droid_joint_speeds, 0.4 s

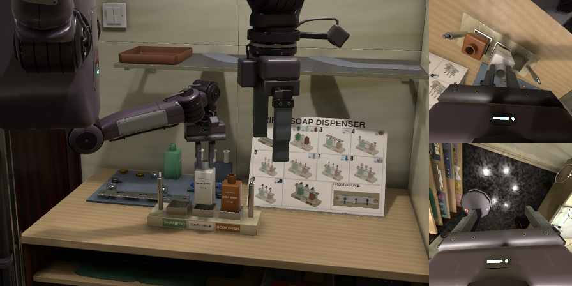R joints 0 135 -5 104 -71 42 109, 390 -470 493, 0 0 -100, 0 -100 0, 110. L joints -2 13 9 106 40 -110 46, 411 373 185, 0 0 -100, -100 -6 0, 23. Torso joints 883. Base. Camera 195 -1261 721, 14 95 -28, 99 -15 1

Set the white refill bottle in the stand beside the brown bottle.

[0.00, 0.00, 0.00, 0.00, 0.00, 0.00, 0.00, 0.00, -0.01, -0.07, 0.01, -0.07, 0.01, 0.12, -0.04, 0.83, 0.000, 0.000, 0.000, 0.000]
